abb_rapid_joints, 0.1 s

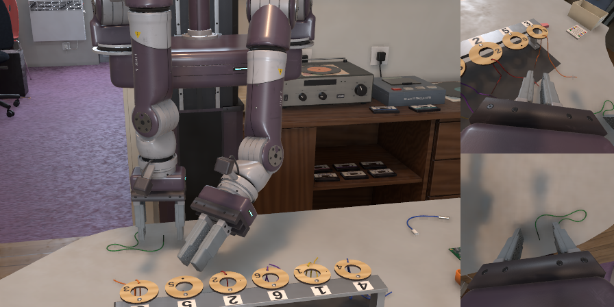R joints -9 70 -8 119 -41 0 -121, 394 -136 809, -1 0 -100, -15 -99 1, 60. L joints -21 56 54 51 -35 -41 -168, 552 -93 841, 56 -62 -54, -74 -67 -1, 18. Torso joints 780. Base. Camera 1310 -164 1303, -92 16 -35, 17 98 0
T_ROB_R: MoveAbsJ [-9.2,69.7,-8.2,118.8,-40.7,0.2,-121.3], vmax, fine, tool0;
T_ROB_R: g_MoveTo 60.4;
T_ROB_L: MoveAbsJ [-21.4,55.8,53.7,51.3,-35.0,-40.7,-167.6], vmax, fine, tool0;
T_ROB_L: g_MoveTo 18.0;
Set_torso [780.2];
Set_base [0.0,0.0,0.0];

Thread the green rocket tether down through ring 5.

T_ROB_R: MoveAbsJ [-9.7,70.6,-10.1,119.7,-41.6,0.4,-123.5], vmax, fine, tool0;
